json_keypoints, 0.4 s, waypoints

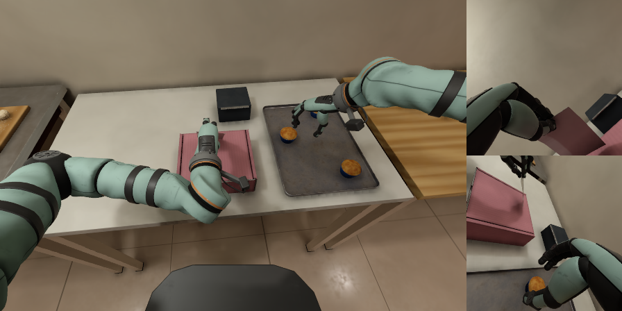R 490 -196 164, 0 0 -100, 65 76 0, 45, tips 12 11 105, 20 68 105, 5 68 105. L 461 53 179, 75 6 -66, -66 -6 -75, 0, tips 13 -35 104, 17 -43 105, 4 -45 105. Base. Head 0 50. Camera 105 -1 571, 59 0 -81, 0 -100 0
{"right": {"points": [490.3, -196.3, 284.1, 469.1, -221.0, 164.1, 510.9, -171.7, 164.0], "thumb": [12.3, 10.9, 104.9], "index": [20.1, 67.8, 105.4], "middle": [5.3, 68.4, 105.3]}, "left": {"points": [370.7, 45.1, 258.7, 453.9, 52.3, 172.0, 467.1, 53.5, 187.0], "thumb": [12.6, -34.6, 103.5], "index": [17.1, -42.6, 105.5], "middle": [4.0, -45.4, 104.7]}, "base": [0.0, 0.0, 0.000], "head": [-0.001, 0.873]}

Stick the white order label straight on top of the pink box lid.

{"right": {"points": [490.2, -196.4, 284.1, 469.1, -221.1, 164.1, 510.9, -171.7, 164.0], "thumb": [12.1, 10.6, 104.9], "index": [20.1, 67.6, 105.4], "middle": [5.3, 68.5, 105.2]}, "left": {"points": [369.0, 44.8, 258.0, 452.2, 52.0, 171.2, 465.4, 53.2, 186.3], "thumb": [13.6, -42.3, 100.6], "index": [17.0, -35.7, 102.3], "middle": [4.1, -43.1, 103.7]}, "base": [-0.1, 0.0, 0.000]}
